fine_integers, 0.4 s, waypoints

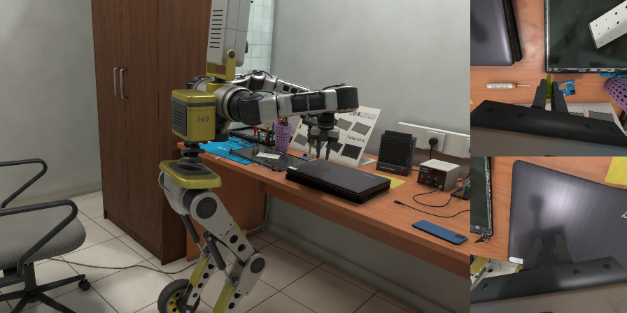R 459 -143 856, 4 4 -100, 62 -79 0, 26. L 569 61 861, -1 3 -100, 1 100 3, 10. Base. Camera -671 -1324 1320, 49 82 -29, 86 -50 4
45862,-14283,85647,-29473,-10174,-806,2616,56909,6057,86145,-213,-31316,-438,1022,0,0,0

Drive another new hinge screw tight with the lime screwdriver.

45839,-14317,85631,-29465,-10224,-738,2616,56966,6004,86084,14606,-27829,-395,20,-12,-3,2
